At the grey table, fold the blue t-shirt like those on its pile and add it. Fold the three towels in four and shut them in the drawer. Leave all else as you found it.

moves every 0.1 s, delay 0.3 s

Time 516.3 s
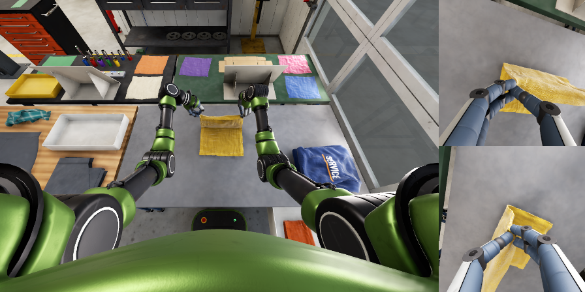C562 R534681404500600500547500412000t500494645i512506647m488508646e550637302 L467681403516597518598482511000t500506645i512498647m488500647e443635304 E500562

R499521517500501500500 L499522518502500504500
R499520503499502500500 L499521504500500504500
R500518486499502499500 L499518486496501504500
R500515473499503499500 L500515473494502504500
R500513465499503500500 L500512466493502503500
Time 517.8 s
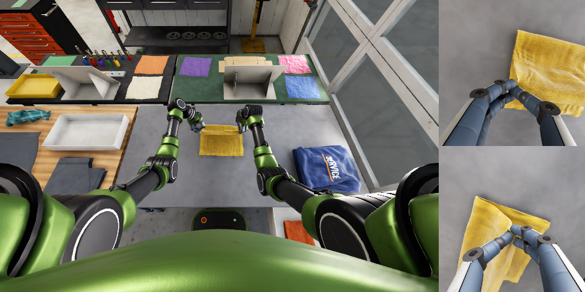C562 R534704386500600491540492409000t500494645i512506647m488508646e551645288 L466704386504600500600496507000t500506645i512498647m488500647e446639298 E500562

R500521469497502499500 L501521469492502502500
R500519472497502499500 L500519472493501502500
R500515477 L500515477495501502500m500519489
R500509485499501500500 L500509485497501502500
L500504492498501501500
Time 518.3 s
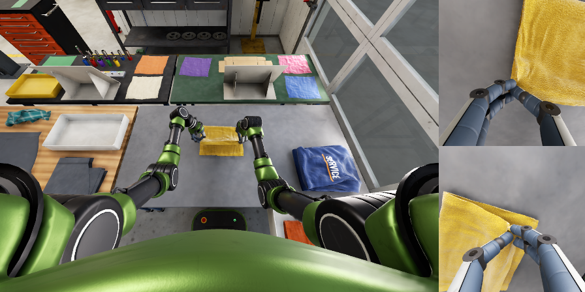C562 R533713373500599487537488408000t500494645i512506647m488508646e551649278 L466713373501599489600499506000t500506645i512498647m488500646e446642293 E500562

hold
hold
hold
hold
hold
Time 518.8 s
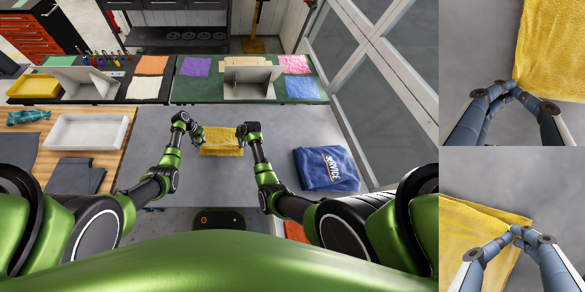C562 R533716369500599486537487408000t500494645i512506647m488508646e552650275 L466716369500599486600501505000t500506645i512498647m488500646e446643291 E500562

R500501497 L500500497
R500503495501501500500 L500502494
R501505492 L500505491
R501506490502502500500 L500507488501499500500
R501508489 L500508486
R500508489502501500500 L500508485
R500507490502501500500 L500507487
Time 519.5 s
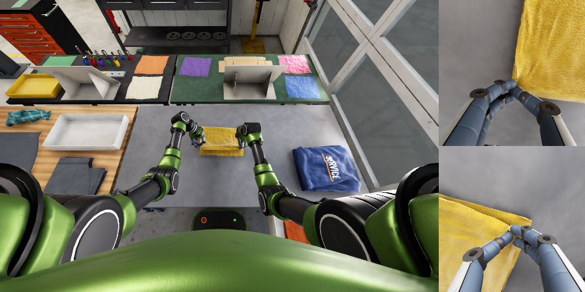C562 R534717368500599487536488408000t500494645i512506647m488508646e552651273 L466717367500599486600501505000t500506645i512498647m488500646e446644289 E500562

R500505492 L500506490
R501503495
hold
hold
hold
